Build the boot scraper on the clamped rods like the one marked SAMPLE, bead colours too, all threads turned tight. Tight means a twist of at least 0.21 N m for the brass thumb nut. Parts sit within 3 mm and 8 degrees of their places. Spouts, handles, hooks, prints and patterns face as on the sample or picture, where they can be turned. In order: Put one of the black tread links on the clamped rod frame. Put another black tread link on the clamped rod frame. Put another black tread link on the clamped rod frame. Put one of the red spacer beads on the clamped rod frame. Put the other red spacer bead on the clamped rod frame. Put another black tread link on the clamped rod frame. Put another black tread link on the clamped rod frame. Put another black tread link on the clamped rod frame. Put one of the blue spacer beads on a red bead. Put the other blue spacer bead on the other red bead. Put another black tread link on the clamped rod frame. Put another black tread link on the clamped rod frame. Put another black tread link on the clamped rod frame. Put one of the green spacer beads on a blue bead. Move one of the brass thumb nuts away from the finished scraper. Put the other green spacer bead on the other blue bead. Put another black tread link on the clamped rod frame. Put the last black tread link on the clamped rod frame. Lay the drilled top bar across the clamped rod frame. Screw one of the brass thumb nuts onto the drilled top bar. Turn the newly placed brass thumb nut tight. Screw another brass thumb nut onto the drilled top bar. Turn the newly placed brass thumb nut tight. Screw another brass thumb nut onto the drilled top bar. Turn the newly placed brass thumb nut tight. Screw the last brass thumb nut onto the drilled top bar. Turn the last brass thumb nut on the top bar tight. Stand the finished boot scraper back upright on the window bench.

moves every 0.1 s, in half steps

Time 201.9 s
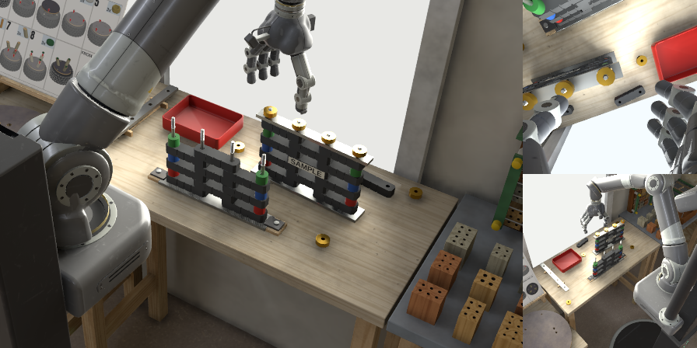C539 R526729606499600500438499579114t500430676i530568679m500568678r470568678e493617521

R519522590500434500500
R517534587502442499500
R515552571500454497500
R512568553500464497500
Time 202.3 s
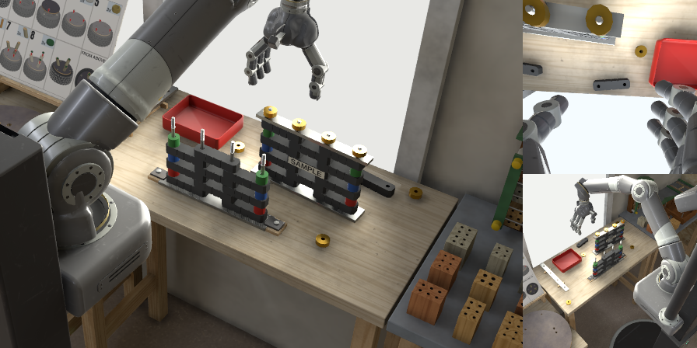C539 R529739624499600499412500547114t500430676i530568679m500568678r470568678e498634535

R507582537502478499500
R504588522503488498500
R503584508
R501576502502498499500
